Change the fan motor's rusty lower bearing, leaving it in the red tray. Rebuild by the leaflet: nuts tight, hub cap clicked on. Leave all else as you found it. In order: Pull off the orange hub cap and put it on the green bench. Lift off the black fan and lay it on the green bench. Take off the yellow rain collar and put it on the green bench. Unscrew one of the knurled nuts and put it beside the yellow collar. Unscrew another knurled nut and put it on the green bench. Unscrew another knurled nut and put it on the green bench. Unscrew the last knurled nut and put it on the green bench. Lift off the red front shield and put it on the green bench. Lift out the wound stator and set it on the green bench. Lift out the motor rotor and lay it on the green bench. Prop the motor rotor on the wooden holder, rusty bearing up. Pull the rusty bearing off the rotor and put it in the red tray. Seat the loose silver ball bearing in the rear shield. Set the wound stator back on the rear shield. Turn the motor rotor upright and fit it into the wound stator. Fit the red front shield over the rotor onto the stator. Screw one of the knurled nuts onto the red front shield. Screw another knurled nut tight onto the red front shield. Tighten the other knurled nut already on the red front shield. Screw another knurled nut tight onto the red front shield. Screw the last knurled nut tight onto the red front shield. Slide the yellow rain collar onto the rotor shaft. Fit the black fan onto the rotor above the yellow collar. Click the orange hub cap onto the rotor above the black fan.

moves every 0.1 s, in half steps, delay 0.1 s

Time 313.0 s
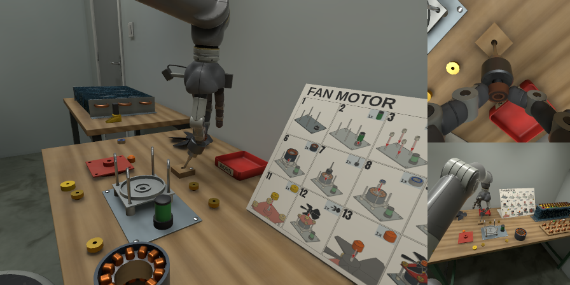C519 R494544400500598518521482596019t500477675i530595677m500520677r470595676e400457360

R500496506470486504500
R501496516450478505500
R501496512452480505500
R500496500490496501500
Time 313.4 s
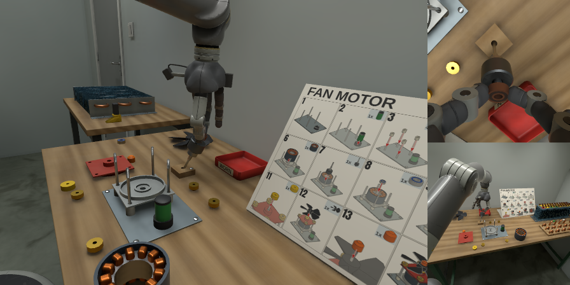C519 R494544402496600498511502599019t500477675i530595677m500520677r470595676e404460376

R499498492528512496500
R499494486528514496500
hold
hold
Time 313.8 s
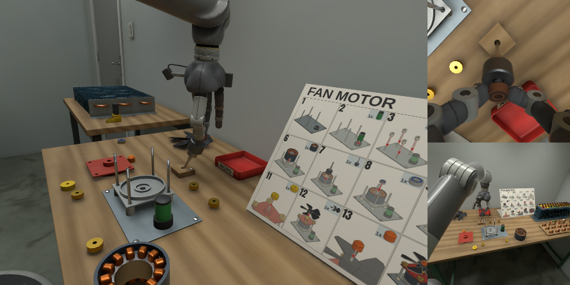C519 R494544400498600508517492598019t500477675i530595677m500520677r470595676e402458368

hold
hold
hold
hold
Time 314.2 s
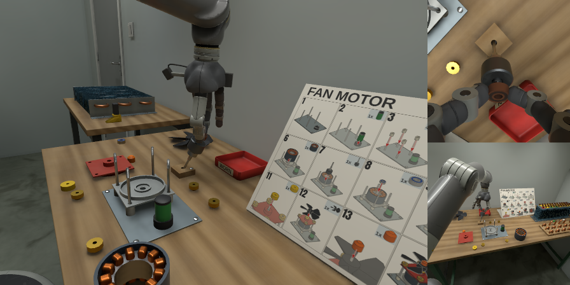C519 R494544401498600508517492598019t500477675i530595677m500520677r470595676e402458368

hold
R504498500
R506498500502500500500
R504498496518508497500
R500498494530514496500
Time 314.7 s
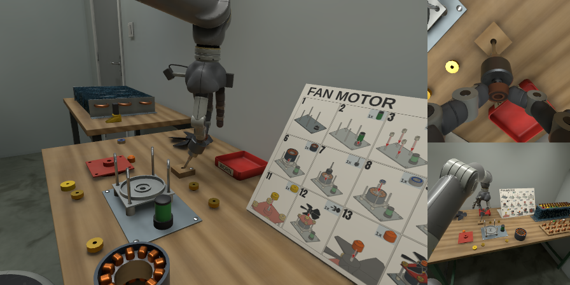C519 R495544401499599514519487597019t500477675i530595677m500520677r470595676e402458365

R500496494506504500500
R500496506474488504500
R501496516458480505500
R501496508460480505500
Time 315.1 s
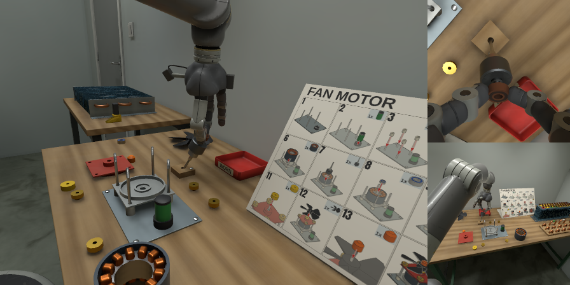C519 R495544401497600507516493599019t500477675i530595677m500520677r470595676e404460371

R500496498492496501500
R500496494526514496500
R497496486540520495500
R499496492538518496500
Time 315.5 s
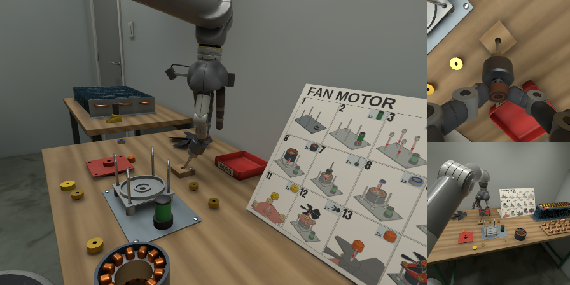C519 R495544401498600509517492598019t500477675i530595677m500520677r470595676e402458366

R500496502508504499500
R500498504474488504500
R501502514458480505500
R501502510460480505500
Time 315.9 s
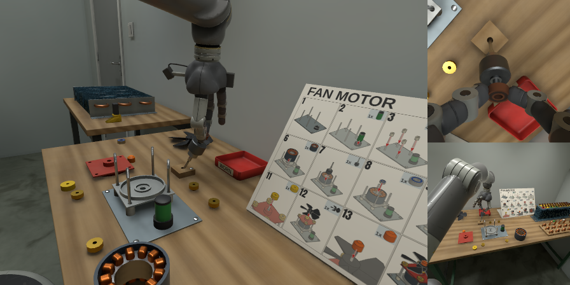C519 R495544401497600507516493599019t500477675i530595677m500520677r470595676e404460372

R500500500492496501500
R498498494526514496500e490486445
R497500484542522495500
R499500490540518495500
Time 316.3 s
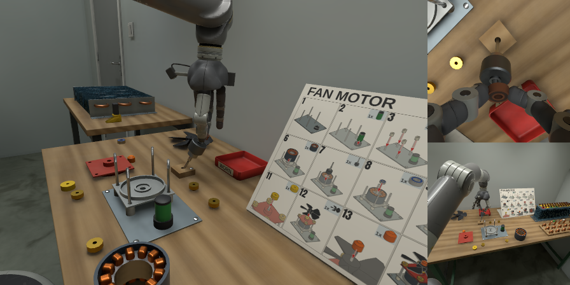C519 R495544400499599513519487597019t500477675i530595677m500520677r470595676e402459365

R500500502508502499500
R500498506474486504500
R501502514458480505500t500532485i500499500m500449466r500499500
R501502508460482505500t500536482m500446461
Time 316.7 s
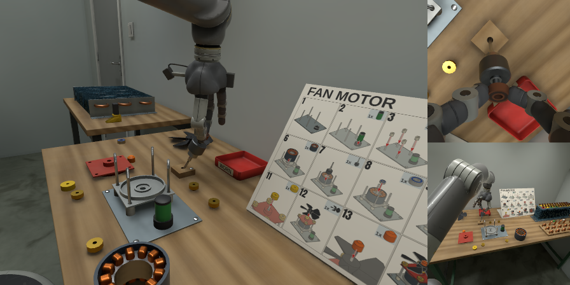C519 R495544401497600507515493599019t500477675i530595677m500520677r470595676e404460371

R500498500490496501500
R500498494524514496500i500501500r500501500
R497498486542522495500t500533484m500449466r500501500
R497498492540518495500t500536482m500446461
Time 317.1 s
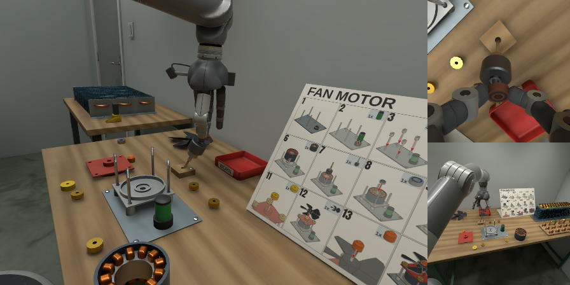C519 R495544400499599513519488597019t500477675i530595677m500520677r470595676e402459366

R500498500508502499500
R500498506474488504500t500534483i500499500m500448464r500499500
R501502512458480505500t500529487i500498501m500453471r500497501
R501502508460480505500t500531486i500499500m500452469r500499500
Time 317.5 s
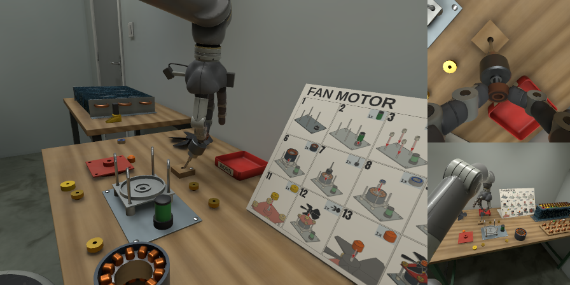C519 R495543401497600507516493599019t500477675i530594677m500520677r470594676e404460371

R500498500492496501500t500535483m500448464
R500498494526514496500t500537481m500446461r500501500
R499498486542522495500t500533484m500450466
R499498492540520495500t500537481m500446461
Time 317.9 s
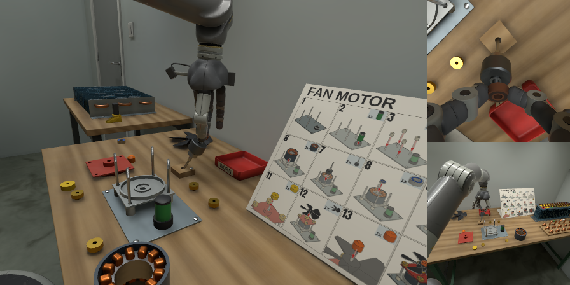C519 R495544401498600509517492598019t500477675i530593677m500519677r470594677e402459366

R500498502508504499500i500501500
R500498506474486504500
R501500512458478505500
R501500508460482505500
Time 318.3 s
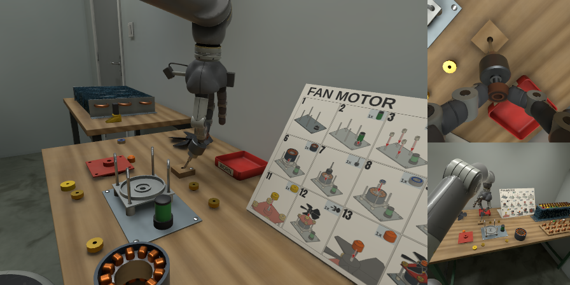C519 R495543401497600507516493599019t500477675i530594677m500519677r470594677e404460371

R500498500492498501500
R500500496522512497500e493490450
R499498488522510497500t500533484m500450467
Rt500537481m500446461
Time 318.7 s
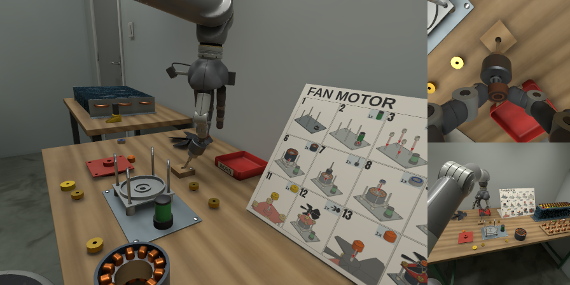C519 R495543400497600506516495599019t500477675i530594677m500519677r470594677e403460368

hold
Rt500532485i500498500m500451468r500499500
Rt500527488i500495502m500457474r500494502
Rt500522491i500493503m500463480r500493503
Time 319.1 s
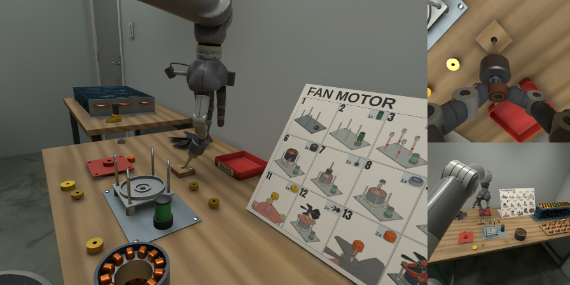C519 R495543401498600507516493598020t500477675i530593677m500519677r470593677e403460368

R500498500t500517494i500495502m500471486r500495502
R502492500t500516494i500499500m500472486r500501500
R504484500t500517494i500504498r500504498
R504480500
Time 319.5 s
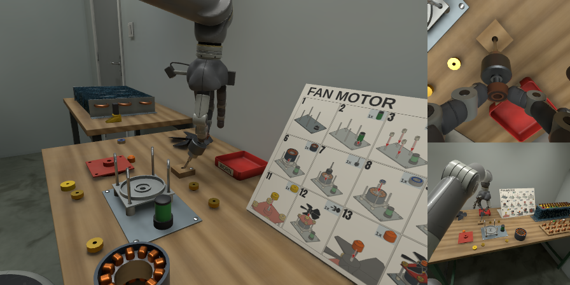C519 R496542401498600507516493598021t500475676i530589679m500519677r470589679e403460368

R506482500500498500500i500505498m500472487r500504498
R518498503500484496500
R529516508499468490500
R533530512499456486500t500520492m500470485r500502499
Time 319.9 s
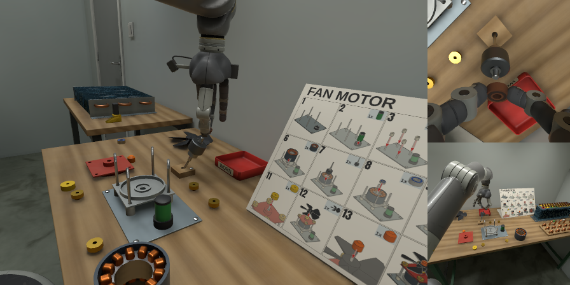C519 R499540401499600507507493599021t500475676i530593677m500519677r470593677e405462369

R533536510501446484500t500524490m500465481
R531540510503442484500t500528488i500501500m500460477
R528544506503446484500t500532485m500455472
R524540506505456486500t500535483m500451468
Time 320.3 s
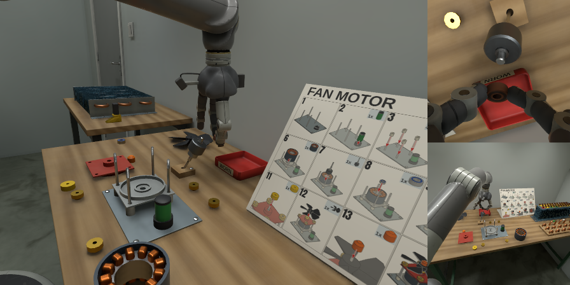C519 R506549404507599510466493594020t500475676i530594677m500519676r470594676e408467367

R516534505505468490500t500539480m500447463
R508518501504482494500t500538480
R502506500
R500498500t500536482i500499500m500449466
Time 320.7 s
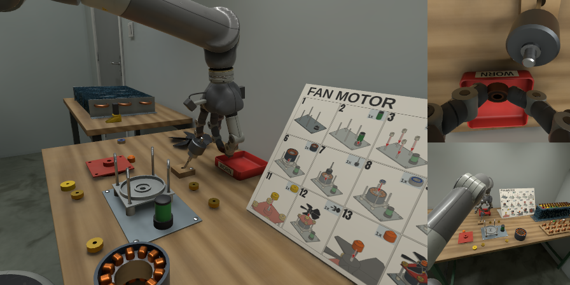C519 R509555404511598514446494584019t500476676i530595677m500519676r470594676e409470364

Rt500531485i500496501m500455472r500496502
Rt500526489i500494502m500461479r500492503
Rt500521492i500493503m500468484
R508506505t500517494i500498501m500473488r500497501
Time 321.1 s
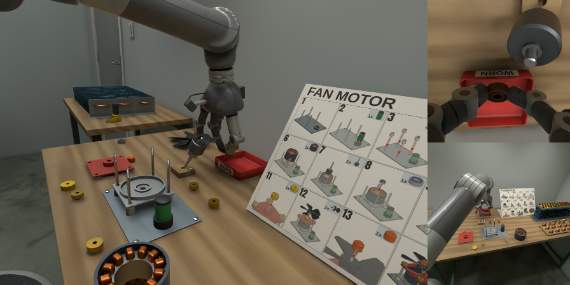C519 R509555404511598514447494584020t500476676i530590678m500519677r470589678e409469364

R521520513i500502499r500503499
R531530520
R537534522t500518493i500505498r500505498
R529536516500500498500
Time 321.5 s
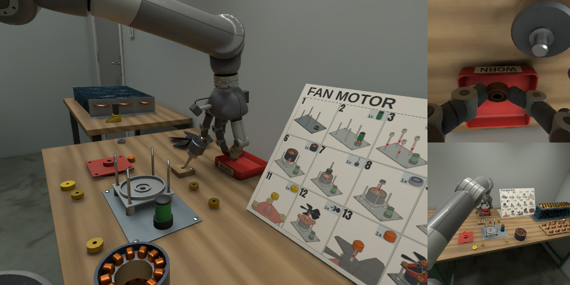C519 R516560408511598514447493584021t500475676i530591678m500519677r470591678e414479371

R512542507
R502538500r500502499
R500530500
R500516500
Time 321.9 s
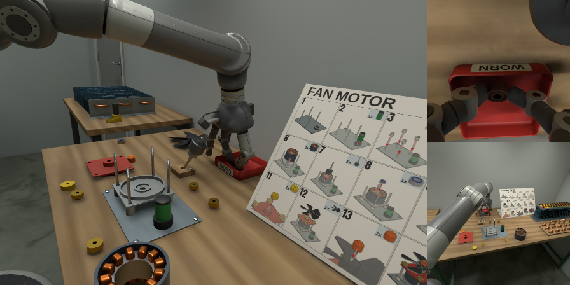C519 R518568409512598514447494584021t500476676i530593677m500520677r470593676e416484372

Rt500520492i500501499m500470485
R500508500t500524490m500464481r500501500
Rt500527488m500459477
Rt500531486i500501500m500454472
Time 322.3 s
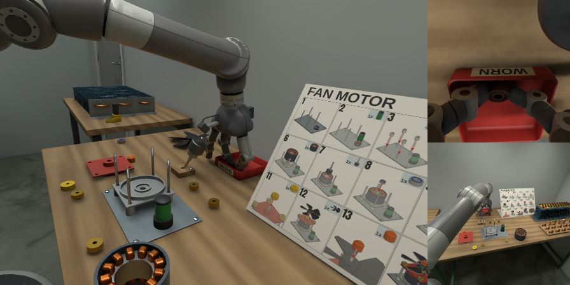C519 R518568409512598514447495584020t500477675i530595676m500520677r470595676e416484371

R498508502t500534483m500450467
Rt500537480m500446462
R500500500500500500500
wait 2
R500500500
Rt500523490m500464481
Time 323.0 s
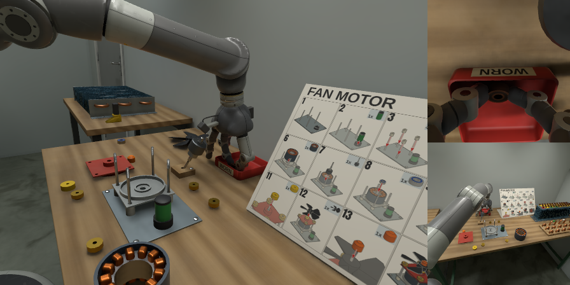C519 R518569409512598514447495584019t500477675i530595676m500520677r470595676e416484371

Rt500504499m500493498
Rt500499500m500501500
Rt500497500m500502500
Rt500496500m500502500
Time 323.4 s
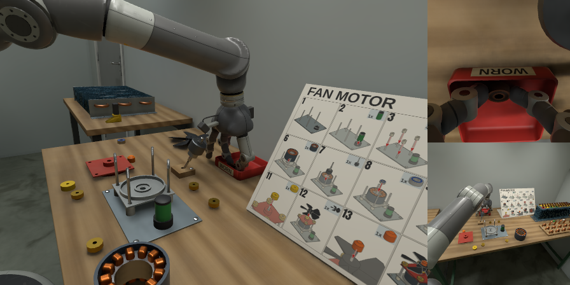C519 R518568409512598514447495584024t500476675i530595676m500523678r470595676e416484372

Rt500495500i500505497m500503500r500505497
Rt500494501i500516491m500505500r500516491
Rt500493501i500520488r500517491
Rt500493501i500520488r500521487
